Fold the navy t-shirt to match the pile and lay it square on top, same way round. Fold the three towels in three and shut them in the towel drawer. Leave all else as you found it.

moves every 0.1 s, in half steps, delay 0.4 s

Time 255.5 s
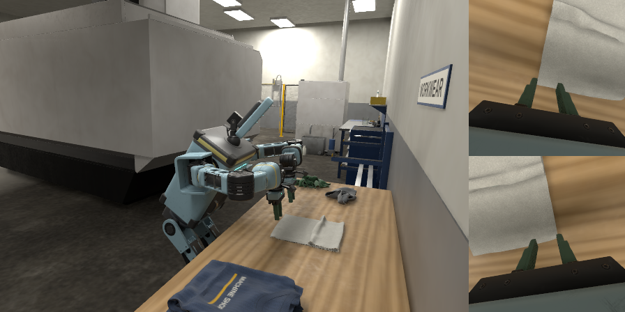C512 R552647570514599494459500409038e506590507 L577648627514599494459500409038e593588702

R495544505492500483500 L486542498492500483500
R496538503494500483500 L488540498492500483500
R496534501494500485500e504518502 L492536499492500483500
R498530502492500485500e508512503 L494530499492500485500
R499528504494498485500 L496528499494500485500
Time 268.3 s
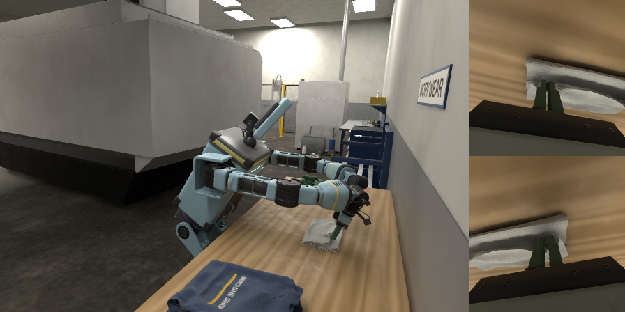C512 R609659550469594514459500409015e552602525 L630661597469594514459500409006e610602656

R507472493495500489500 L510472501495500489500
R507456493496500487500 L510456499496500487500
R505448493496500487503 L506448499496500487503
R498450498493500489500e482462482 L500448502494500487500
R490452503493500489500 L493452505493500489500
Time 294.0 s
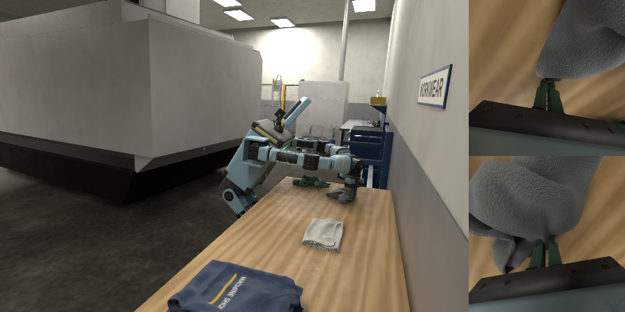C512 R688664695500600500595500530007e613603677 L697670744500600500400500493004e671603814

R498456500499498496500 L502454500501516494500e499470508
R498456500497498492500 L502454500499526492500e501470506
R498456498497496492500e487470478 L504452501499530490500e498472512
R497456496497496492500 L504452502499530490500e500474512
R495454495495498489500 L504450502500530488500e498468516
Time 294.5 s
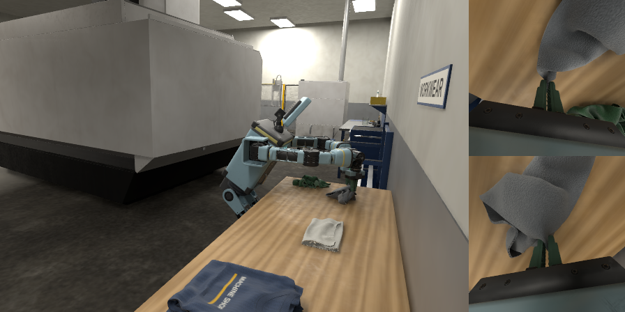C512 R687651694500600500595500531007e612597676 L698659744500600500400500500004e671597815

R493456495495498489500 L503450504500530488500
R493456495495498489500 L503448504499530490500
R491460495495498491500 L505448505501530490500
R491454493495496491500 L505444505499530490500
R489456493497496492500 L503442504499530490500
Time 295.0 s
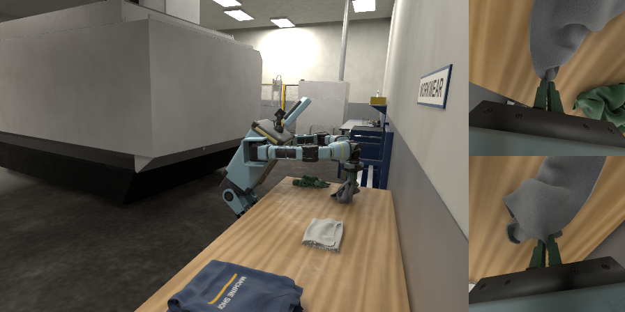C512 R686639694509600496594493533007e609590670 L699646744510599498404510526004e671589818

R489456493497498490500 L503442506500530488495
R489460493495498491500 L503444504499528490500
R493476495497498496500 L502466502501518494500
hold
L502502500
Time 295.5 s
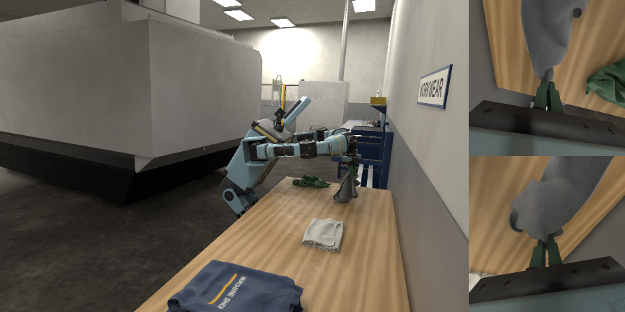C512 R684627692518598492592486536007e604583665 L700631745519598493417520552004e671582823

hold
hold
hold
hold
hold
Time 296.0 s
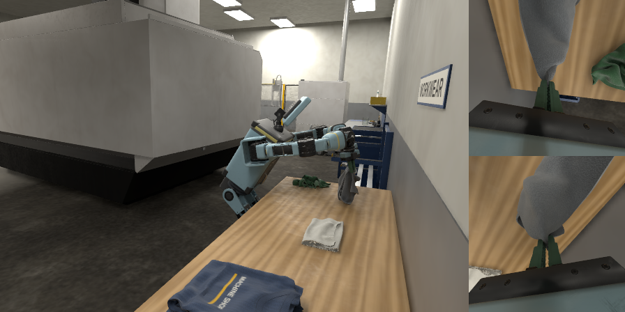C512 R682622691522597490591483537007e602581662 L700623746523597490426524563002e670579825

hold
hold
hold
hold
hold
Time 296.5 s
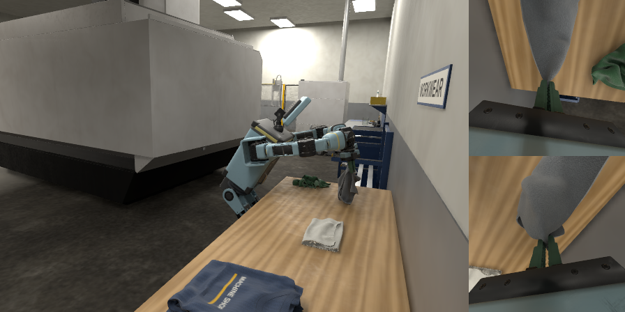C512 R682622691522597490591483537007e602581662 L700623746523597490426524563002e670579825

hold
R496468499497500494500 L498468502499508492500e496478503
R490436497496500487500 L496436501500514486500e491464509
R486420496494500483500 L494422503500518482500e489460511
R488422498494500485500 L494424503500518482500e489462511
R490428497494500487500 L496428503500516484500e489466511
R490428499494500485500 L496428501500516484500e489468507
R490428499494500485500 L496428501502518482500e487468508
R488426496494500485500 L494428501502518482500e487470510
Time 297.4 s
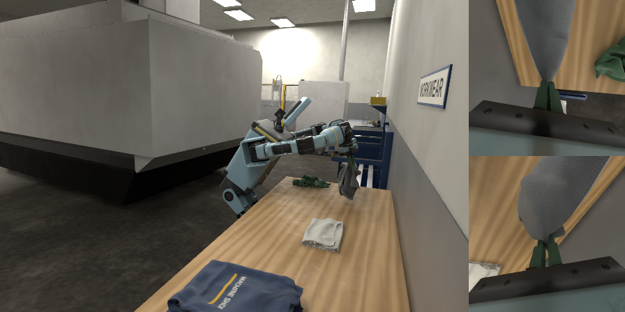C512 R680611690530595487589477538007e599576660 L700612746530595487434530569002e668573826

R488428496494500487500 L494428503500516482500e487470508
R490428499494500487500 L496428501500516484500e487472508
R492430499494500487500 L496432501500514484500e485470506
R490430499496500487500 L496432501500508486500
R490432499496500487500e483468506 L496430503500506486500
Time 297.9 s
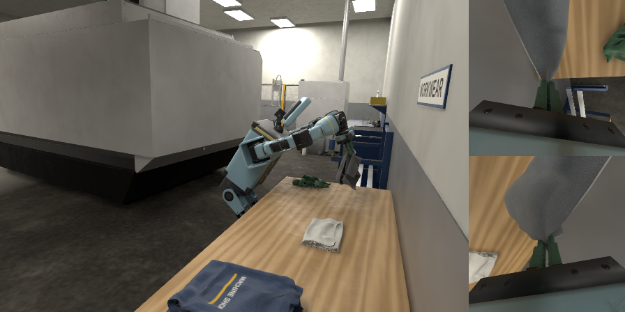C512 R677591690542589481586467540007e594567659 L699592747542589482452539579002e665564829

R490432499494500487500e481466508 L494430501500508486500
R490430499494500487500 L494432501500508486500
R490430499496500487500 L496434503500506486500
R490432499496500487500 L496434503498506486500
R490434501494500487500 L496434501498506486500
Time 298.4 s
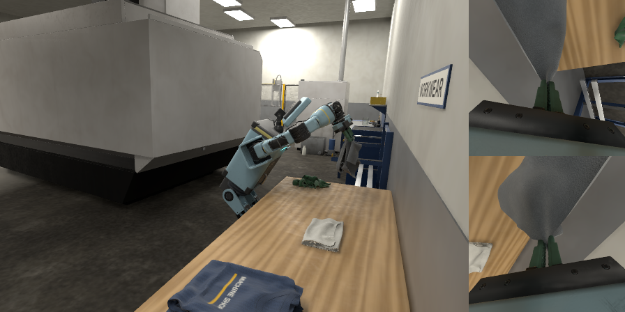C512 R675571689553582477581459542007e589558660 L698573747553582477466545583002e661556830

R492432501494500487500 L496434501500506484500
R492438501495500489500 L496438501500506486500e480472499
R494462499497500494500 L496462501499504492500
hold
hold
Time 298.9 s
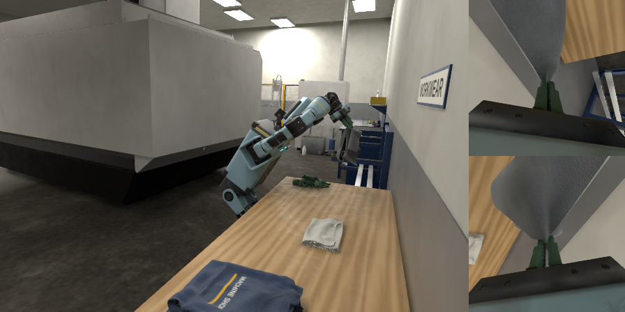C512 R672553689562574473576452544007e585551663 L696554748562574473478549584002e657549829

hold
R500500500
L500498500
hold
R500498500
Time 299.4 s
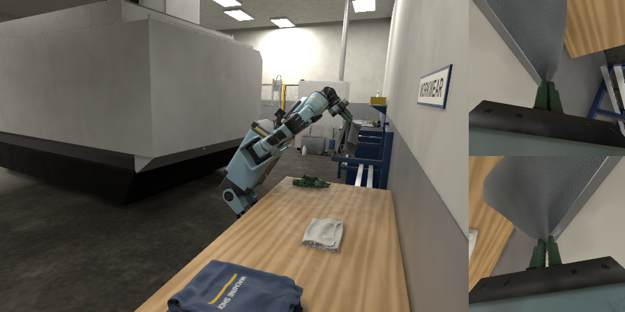C512 R671544689566570471574450545007e584548665 L696546748566570471484551585002e654546829

hold
hold
hold
hold
hold
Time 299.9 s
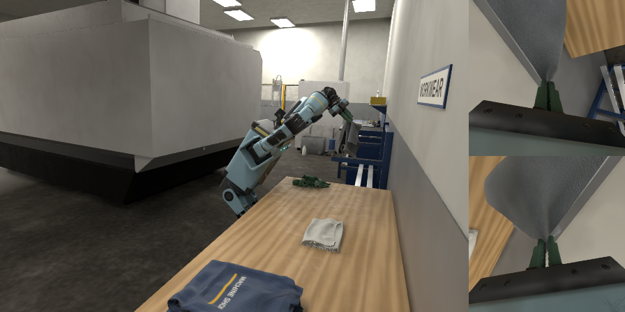C512 R671544689566570471574450545007e584548665 L696545748566570471484551585002e654546829

hold
hold
hold
hold
hold
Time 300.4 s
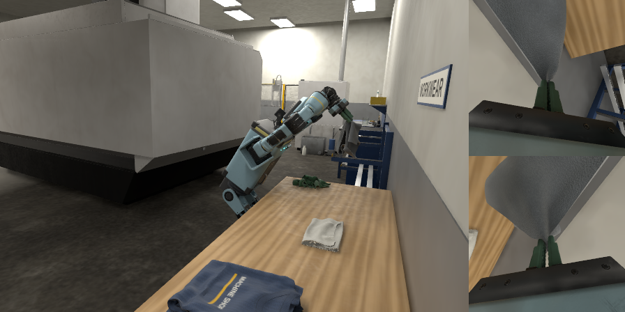C512 R671544689566570471574450545007e584548665 L696545748566570471484551585002e654546829

hold
hold
hold
hold
hold
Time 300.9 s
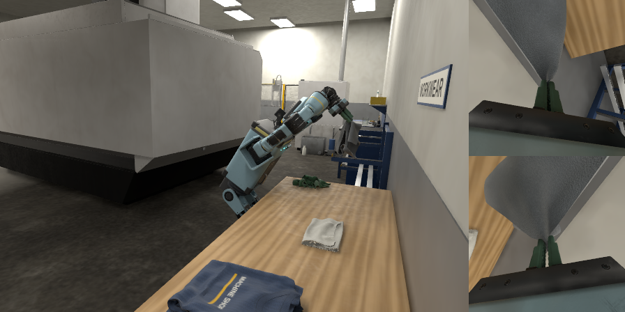C512 R670544689566570471574450545007e584548665 L696545748566570471484551585002e654546829

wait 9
B500499500
B500497500
B498494500
B497490500
B495485500
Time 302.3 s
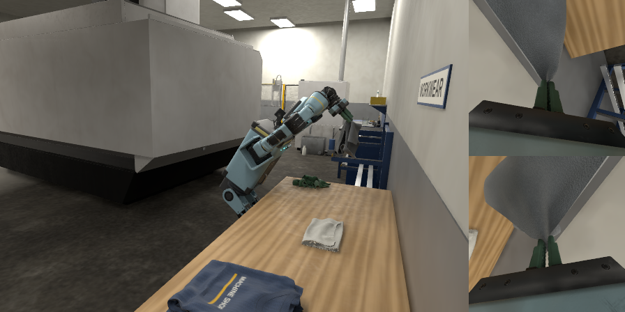C512 R670544689566570471574450545007e584548665 L696545748566570471484551585002e654546829

B494481500
B493478500
B492475500
B491473500
B490470500
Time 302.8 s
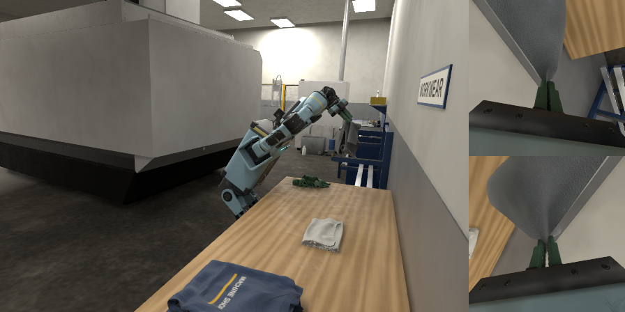C512 R668544686565570471574450545007e581548661 L693545745565570471484551585002e651546826

B489467501
B489466501
B488464500
B488463500
R498500500 B488462500
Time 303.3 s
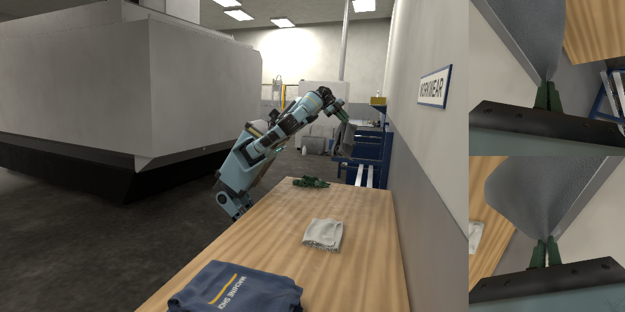C512 R658544675565570471574450545007e571548650 L683545734566570471484551585002e641546815

B488462500
B488463500
B488463500
B488464500
B488465500
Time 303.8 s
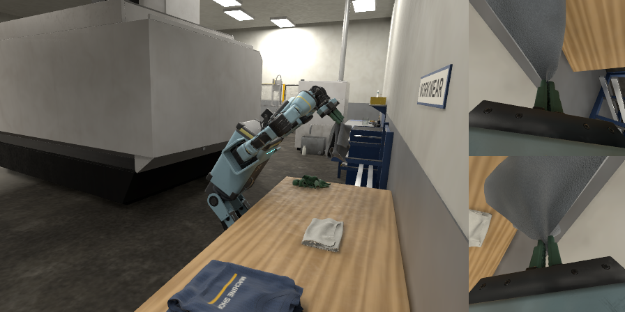C512 R644544660566570471574450545007e557548635 L669545718566570471484551585002e627546799

B489467500
B490470501
B491473501
B492475500
B493478500
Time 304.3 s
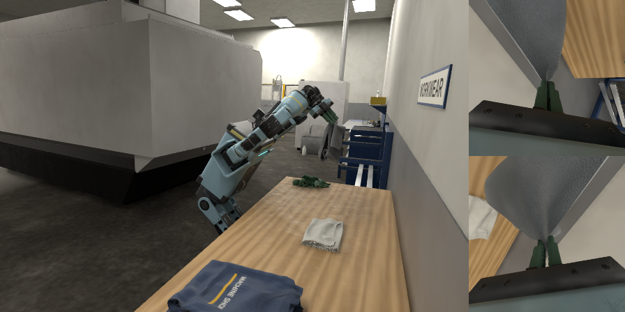C512 R629544644566570471574450545007e543548619 L655545702566570471484551585002e613546784

B494482500
B495486500
B497489500
B498493500
hold
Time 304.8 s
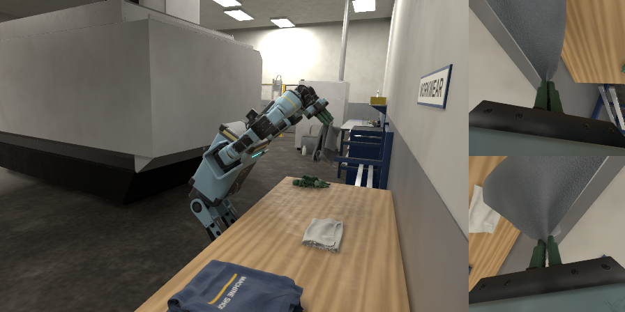C512 R619544632566570471573450545007e533548608 L644545691566570471483551585002e602546772

hold
hold
hold
hold
hold
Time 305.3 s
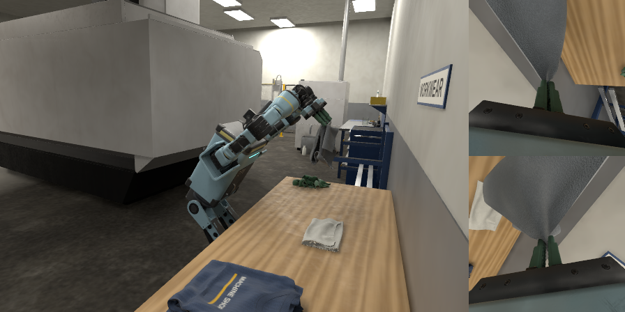C512 R615544628566570471573450545007e529548603 L641545687566570471483551585002e599546768

hold
hold
hold
hold
hold
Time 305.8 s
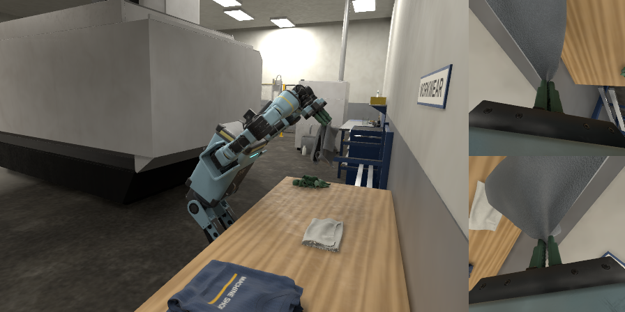C512 R616544628566570471573450545007e529548604 L641545687566570471483551585002e599546768

hold
hold
hold
hold
hold
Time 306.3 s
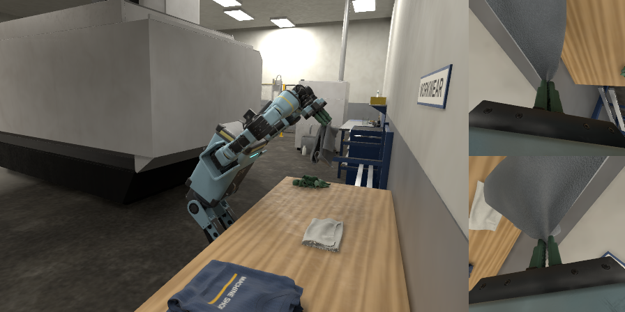C512 R616544628566570471573450545007e529548604 L641545687566570471483551585002e599546768

hold
hold
hold
hold
hold
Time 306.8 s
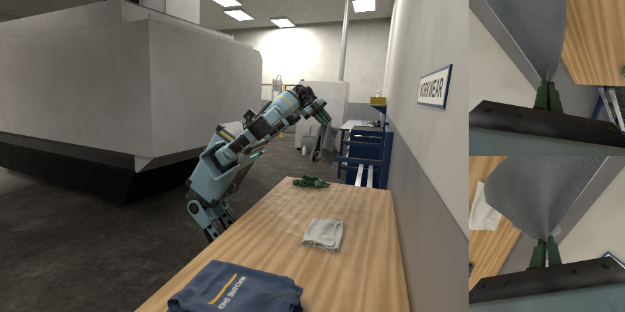C512 R616544628566570471573450545007e529548604 L641545687566570471483551585002e599546768

hold
hold
hold
hold
hold
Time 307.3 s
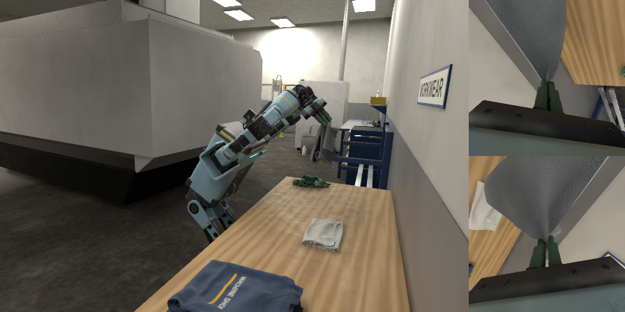C512 R616544628566570471573450545007e529548604 L641545687566570471483551585002e599546768

hold
hold
hold
hold
hold
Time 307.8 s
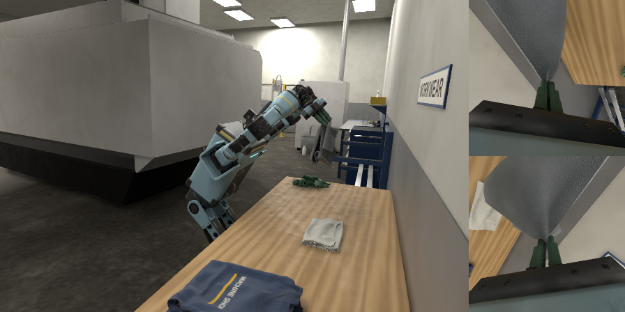C512 R616544628566570471573450545007e529548604 L641545687566570471483551585002e599546768

hold
hold
hold
hold
hold
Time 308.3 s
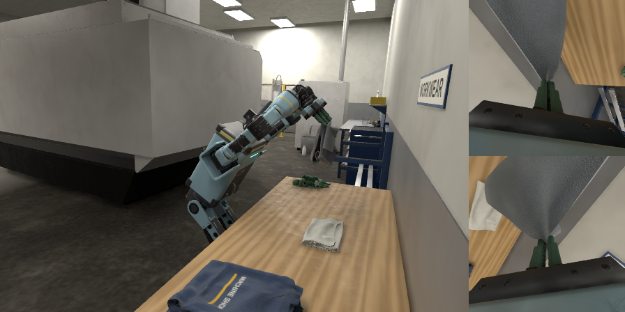C512 R616544628566570471573450545007e529548604 L641545687566570471483551585002e599546768

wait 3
R493526505512502500500 L492496499
R489550509524504499500 L484494498502500502500
R487558508528504500500 L478492495
R487556510530504500500 L478492495502500502500
R488554513530504500500 L480492497
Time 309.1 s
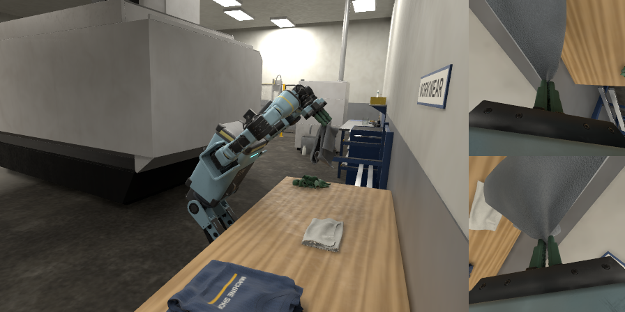C512 R616544628566570471573450545007e529548604 L641545687566570471483551585002e599546768

R488554513528504502500 L482494498502502502500
R488552513528504502500e488532470 L484494498
R490550513530504500500 L484494496502500502500
R488548513530504500500 L482494496501500504500
R488548515530504502500 L484494496
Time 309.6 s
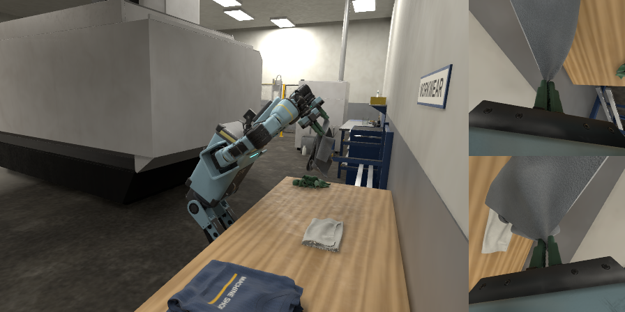C512 R612558631565575487575440528007e528557594 L636543686565571472482550585002e597544767

R492546519528502502500 L486494498
R495548522526500503500 L486494498500500502500
R498550528526500505500 L484494496502500502500
R502550534526500505500 L484494496
R503550541524500503500e503530492 L484496496502500502500
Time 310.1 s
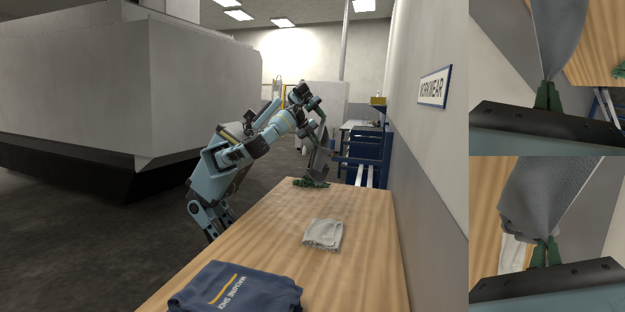C512 R609572635565576506576435508007e525568586 L632542685562573472482548586002e596542765

R507550543524500503500 L484496498
R509546543526502505500 L486494498
R509542543526500505500 L488494496500500502500
R509536539524500503500 L490496497
R508532533524500503500 L490496499502500500500
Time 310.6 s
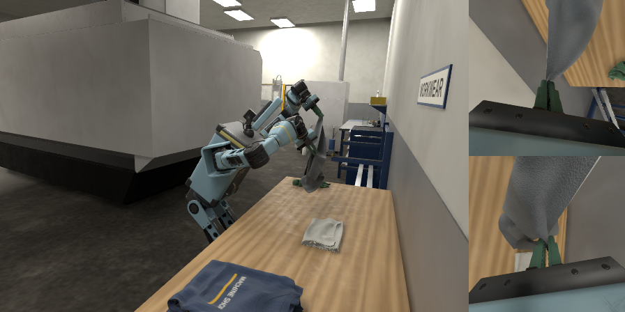C512 R609585644562574524578437492007e525578582 L628540684561575473481547586002e594540763

R505522527526500505500 L492496499502500500500
R504514519524500505523 L496496499
R503510506514500504500 L498496502500500500500
R502506502
hold
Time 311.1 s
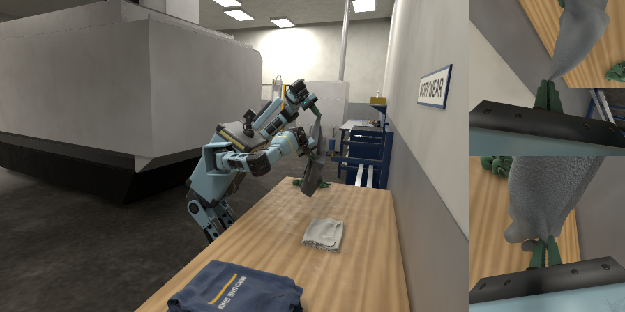C512 R612596655560569541579443478007e528587582 L624540683560576474480546586002e593539761

R500498500500500500530
hold
hold
hold
hold
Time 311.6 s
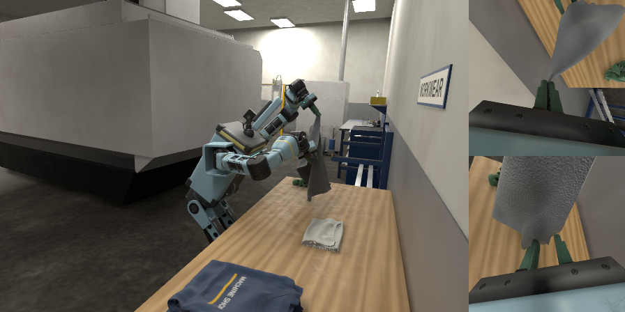C512 R612597657558565548581449472030e528591582 L624539683559576474479546587002e593539761

R498502500511500505500
R494504497523498511504
R489508489528498514500 L500500498
R486508482528498514500e476526485
R483514476528496514500
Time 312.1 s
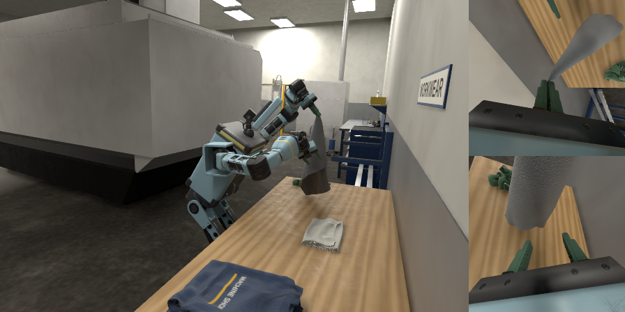C512 R612597657558565548581449471060e528591582 L624539683559576474479546587002e593539761

R482516469528496514503
R479522463528498514500
R475524458528498514500
R472526452528496514500
R468528448528496514503
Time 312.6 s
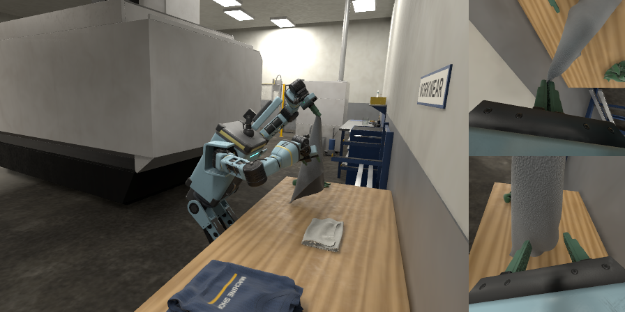C512 R609599653550558565587467463064e523598578 L624539683559576474480546587002e593539761

R467532441528498514500
R469532444527498513500e451528488
R480520465515498508500
R493506489
hold
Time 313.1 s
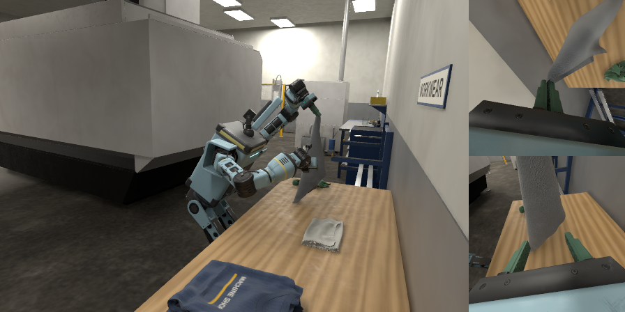C512 R602606641541544580591489459070e511610574 L624539683559576474480546587002e593539761

R502500502500500500500
hold
hold
hold
hold
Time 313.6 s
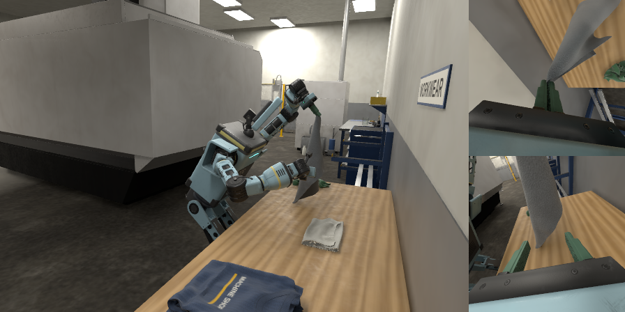C512 R598610633538536585591500460070e505614573 L624539683559576474479546587002e593539761

hold
hold
hold
hold
hold
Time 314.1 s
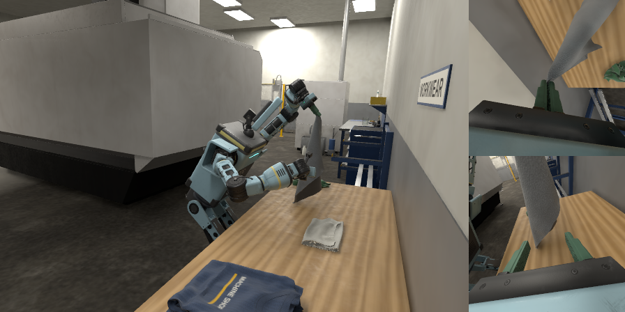C512 R598610633538536585591500460070e505614573 L624539683559576474479546587002e593539761

hold
hold
hold
hold
hold
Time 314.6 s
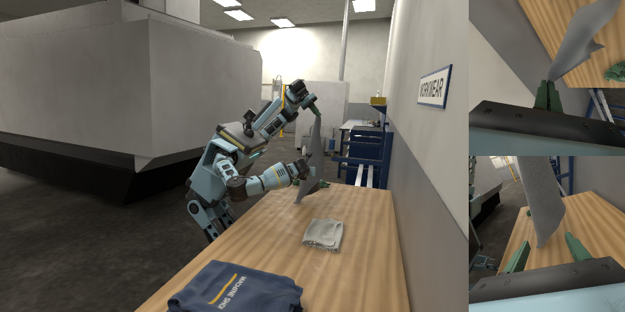C512 R598610633538536585591500460070e505614573 L624539683559576474479546587002e593539761

hold
hold
hold
hold
hold
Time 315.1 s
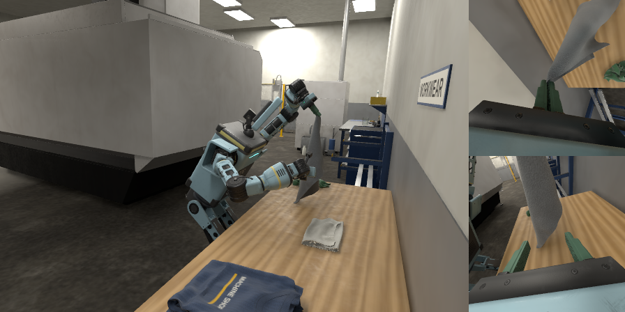C512 R598610633538536585591500460070e505614573 L624539683559576474479546587002e593539761

hold
hold
hold
hold
hold
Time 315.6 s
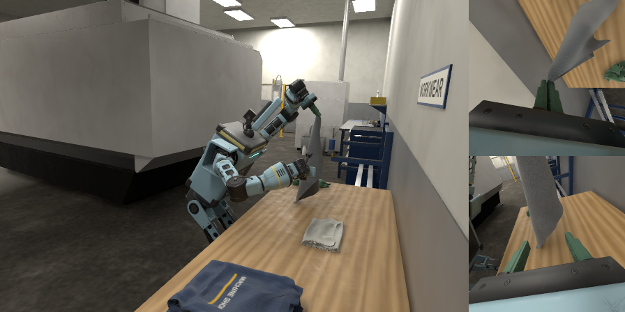C512 R598610633538536585591500460070e505614573 L624539683559576474479546587002e593539761

hold
hold
hold
hold
hold
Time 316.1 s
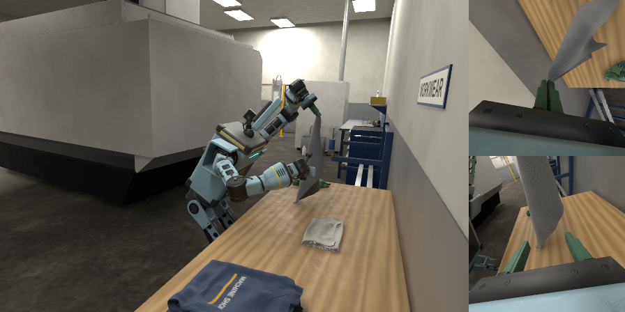C512 R598610633538536585591500460070e505614573 L624539683559576474479546587002e593539761

hold
hold
hold
hold
hold
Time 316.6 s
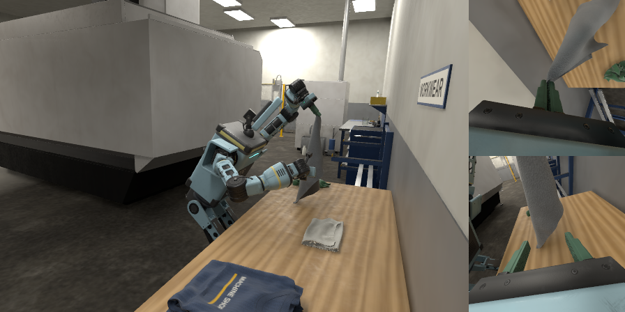C512 R598610633538536585591500460070e505614573 L624539683559576474479546587002e593539761

hold
hold
hold
hold
hold
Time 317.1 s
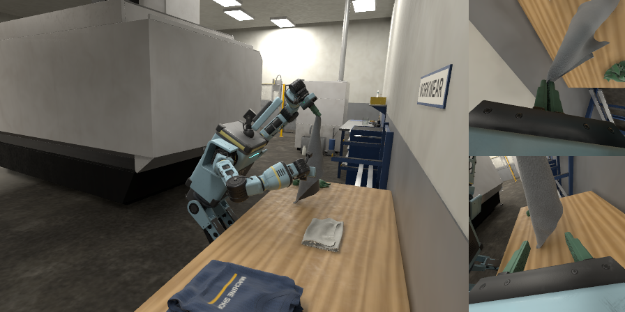C512 R598610633538536585591500460070e505614573 L624539683559576474479546587002e593539761

hold
hold
hold
hold
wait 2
R500494500e505512507 L498494500e505500495
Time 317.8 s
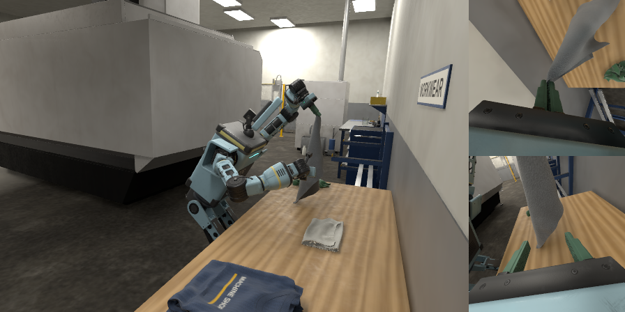C512 R598610633538536585591500460070e505614573 L624539683559576474479546587002e593539761

R500478500e512524516 L498478502e516502482
R500462500e517520524 L498462502e519498474
R500450502e520510529 L498450502e514488472
R500442502500500498500e524500529 L496442501e506478470
R500448500e519490527 L498448502e501474478
R500456500e513484524 L500458500e502474484
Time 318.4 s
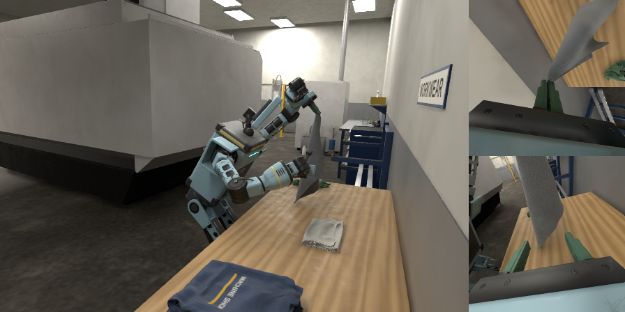C512 R597607633538536585591499460070e506616574 L623535683559576474480546587002e594539759

R500462500e513482526 L502462500e502476488
R500470500500500502500e511484528 L504470499e501476492
R502486500e506490529 L506486497500500502500e504482499
R502502500500500502500e505504523 L506502497
hold
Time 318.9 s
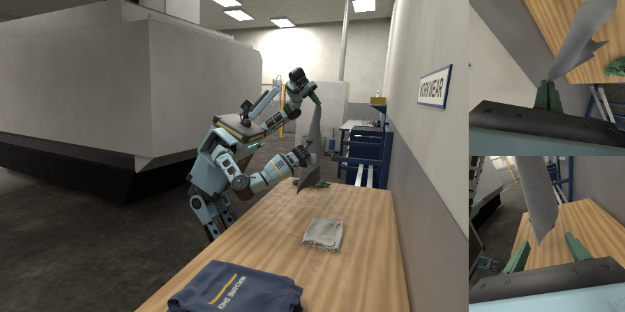C512 R597593633538536585591499459070e511615582 L623521684560576474480546587002e596534753

hold
hold
hold
hold
hold
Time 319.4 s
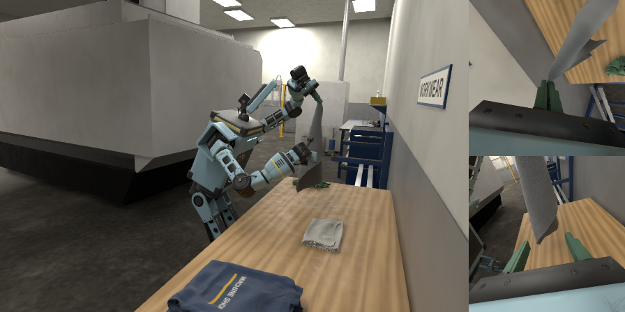C512 R598591633538536585591500459070e513614588 L624520683559577474479546587002e597531752

hold
hold
hold
hold
hold
